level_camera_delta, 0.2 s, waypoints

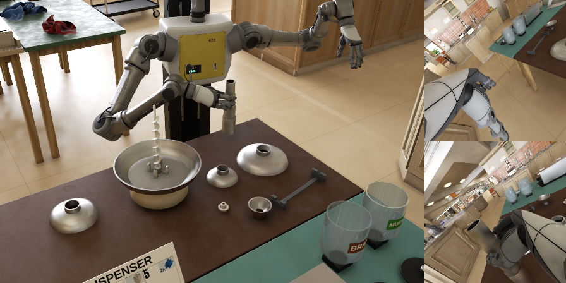R 88 811 1574, 81 34 48, 51 0 -86, 37, tips 14 22 134, 25 74 135, 7 76 135, -11 74 131. L 604 729 1790, 0 100 0, -35 0 94, 104, tips 9 10 133, 25 -112 135, 7 -113 135, -11 -113 131. Base. Camera 1022, 1 55 84, 100 -2 0

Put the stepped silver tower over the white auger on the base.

R500490499500500500485t503537489i497479493m500490497r500495499 L500500500500500500500 B500500500
